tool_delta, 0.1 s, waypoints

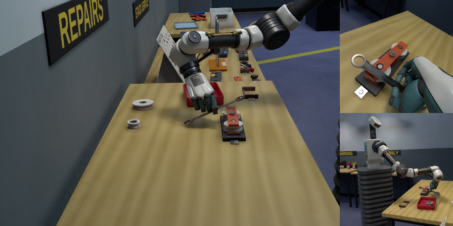R 118 501 1397, 29 96 6, 19 1 -98, 3, tips 18 33 107, 18 58 108, 7 44 65, -10 41 58, -22 41 53. Base. Camera 534, -1 33 94, 100 4 0

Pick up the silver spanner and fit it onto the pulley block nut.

R505500483500486499497t500502498i501497499m500500503r500500502l501499502 B500500500
